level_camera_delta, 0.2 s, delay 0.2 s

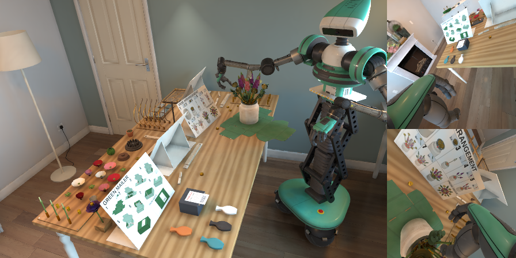R 190 825 2052, 63 77 9, -67 49 56, 57, tips 15 11 124, 24 83 125, 7 83 125, -10 40 64, -22 40 58. L 559 826 1212, 0 100 0, 92 0 39, 28, tips 15 -25 124, 24 -68 126, 6 -69 125, -10 -40 66, -21 -39 60. Base. Camera 1152, -4 50 87, 100 9 0

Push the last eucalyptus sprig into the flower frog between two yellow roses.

R476452460500500500523t500488500i500512500m500511500r500500502l500499502 L500500500500500500500t500500500i500500500m500500500r500499500l500500500 B500500500
